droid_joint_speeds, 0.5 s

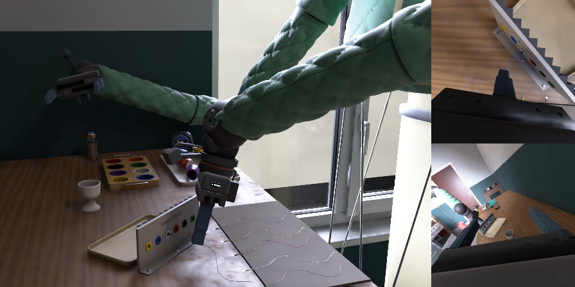R joints 22 23 2 88 101 -74 126, 859 -304 244, 38 92 -7, 89 -38 -23, 110. L joints 80 41 -112 105 -127 63 55, 753 177 45, 30 6 -95, -38 -91 -18, 0. Torso joints 814. Camera 1098 892 431, -45 -85 -26, -88 47 1

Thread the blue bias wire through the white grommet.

[0.00, 0.00, 0.00, 0.00, 0.00, 0.00, 0.00, 0.00, 0.00, -0.04, 0.01, -0.04, 0.04, 0.01, -0.04, 0.98, 0.000]
